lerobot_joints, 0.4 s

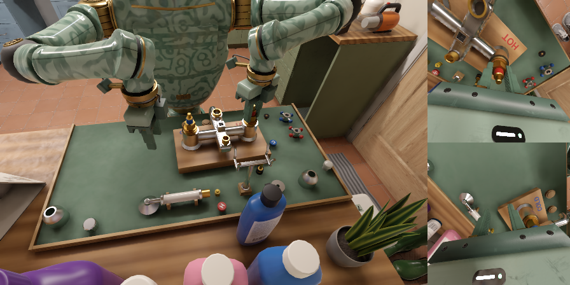R joints 102 23 -77 89 -134 129 125, 518 -91 1037, 0 1 -100, -97 25 0, 39. L joints 121 44 -103 113 -108 103 -116, 453 183 1017, 0 0 -100, -50 87 0, 26. Torso joints 280. Base. Camera 892 -19 1440, -63 13 -76, 17 98 3
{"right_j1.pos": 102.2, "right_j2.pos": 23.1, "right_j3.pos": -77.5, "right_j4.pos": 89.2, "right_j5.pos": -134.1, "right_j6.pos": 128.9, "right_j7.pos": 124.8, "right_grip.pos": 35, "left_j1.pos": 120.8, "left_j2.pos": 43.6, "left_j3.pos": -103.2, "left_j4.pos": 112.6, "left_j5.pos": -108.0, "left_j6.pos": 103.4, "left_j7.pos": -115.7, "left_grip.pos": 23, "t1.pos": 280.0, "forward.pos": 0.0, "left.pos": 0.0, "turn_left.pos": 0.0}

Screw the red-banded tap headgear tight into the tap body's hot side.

{"right_j1.pos": 102.2, "right_j2.pos": 23.1, "right_j3.pos": -77.5, "right_j4.pos": 89.2, "right_j5.pos": -134.1, "right_j6.pos": 128.9, "right_j7.pos": 124.8, "right_grip.pos": 35, "left_j1.pos": 120.7, "left_j2.pos": 43.6, "left_j3.pos": -103.2, "left_j4.pos": 112.5, "left_j5.pos": -108.0, "left_j6.pos": 103.5, "left_j7.pos": -115.9, "left_grip.pos": 33, "t1.pos": 280.0, "forward.pos": 0.1, "left.pos": 0.0, "turn_left.pos": 0.0}
